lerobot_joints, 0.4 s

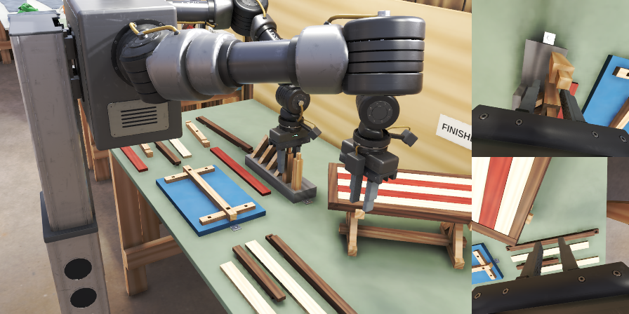R joints 112 56 -122 118 -72 4 -38, 441 -391 204, 0 0 -100, 12 -99 0, 28. L joints 91 -6 -119 84 -61 4 -82, 484 -12 84, 0 0 -100, -99 -12 1, 36. Torso joints 822. Base. Camera -108 -1026 714, 35 82 -46, 92 -39 1
{"right_j1.pos": 111.7, "right_j2.pos": 56.2, "right_j3.pos": -122.1, "right_j4.pos": 118.0, "right_j5.pos": -72.2, "right_j6.pos": 4.2, "right_j7.pos": -37.7, "right_grip.pos": 25, "left_j1.pos": 91.3, "left_j2.pos": -6.1, "left_j3.pos": -119.2, "left_j4.pos": 84.1, "left_j5.pos": -60.7, "left_j6.pos": 4.4, "left_j7.pos": -82.1, "left_grip.pos": 33, "t1.pos": 821.9, "forward.pos": 0.0, "left.pos": 0.0, "turn_left.pos": 0.0}

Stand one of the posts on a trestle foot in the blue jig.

{"right_j1.pos": 111.7, "right_j2.pos": 56.2, "right_j3.pos": -122.1, "right_j4.pos": 118.0, "right_j5.pos": -72.2, "right_j6.pos": 4.2, "right_j7.pos": -37.7, "right_grip.pos": 25, "left_j1.pos": 91.3, "left_j2.pos": -6.1, "left_j3.pos": -119.2, "left_j4.pos": 84.0, "left_j5.pos": -60.7, "left_j6.pos": 4.5, "left_j7.pos": -82.1, "left_grip.pos": 0, "t1.pos": 821.9, "forward.pos": 0.0, "left.pos": 0.0, "turn_left.pos": 0.0}
